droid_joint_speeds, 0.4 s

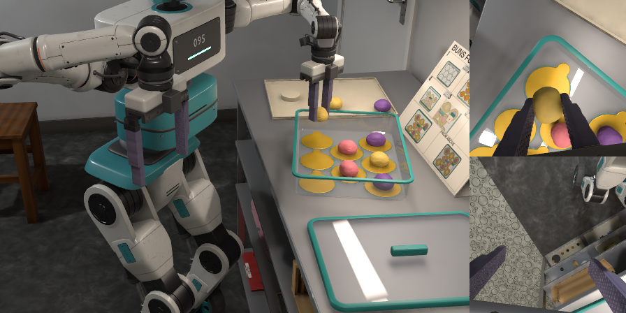R joints 2 110 20 116 -62 100 -149, 324 -391 271, 0 0 -100, 0 100 0, 128. L joints 82 75 -82 128 89 -92 35, 346 309 94, 0 0 -100, 31 95 0, 40. Torso joints 331. Base. Camera 1018 -1239 901, -46 74 -49, 85 53 0

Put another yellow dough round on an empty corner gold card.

[0.00, 0.00, 0.00, 0.00, 0.00, 0.00, 0.00, 0.00, -0.12, 0.00, -0.06, -0.01, -0.14, 0.12, 0.00, 0.69, 0.000, 0.000, 0.000, 0.000]
